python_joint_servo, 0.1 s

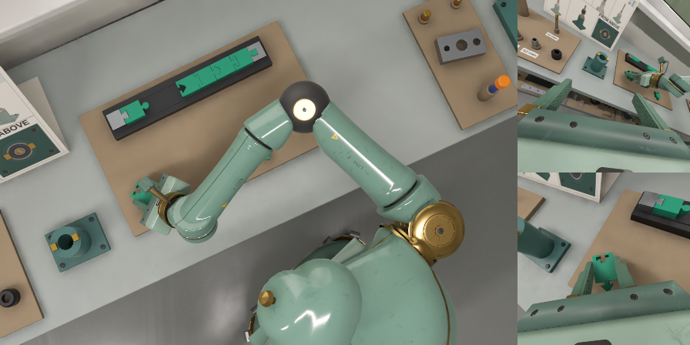R joints 120 1 -105 101 -149 80 68, 566 113 62, 63 25 -74, 38 -93 0, 36. L joints -2 56 82 144 -110 113 -10, 366 379 231, 76 -34 -55, -22 -94 27, 110. Torso joints 152. Base. Camera 308 -3 1363, 9 -7 -99, -68 -73 -1
right.servo_j([2.099, 0.017, -1.839, 1.763, -2.597, 1.397, 1.185])
right.gripper.move(0.036)
left.servo_j([-0.043, 0.970, 1.437, 2.505, -1.917, 1.972, -0.176])
left.gripper.move(0.110)
torso.move(0.152)
base.move(0.000, 0.000, 0.000)

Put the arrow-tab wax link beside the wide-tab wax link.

right.servo_j([2.105, 0.156, -1.805, 1.787, -2.494, 1.246, 1.011])
right.gripper.move(0.026)
left.servo_j([-0.044, 0.969, 1.432, 2.506, -1.920, 1.969, -0.176])
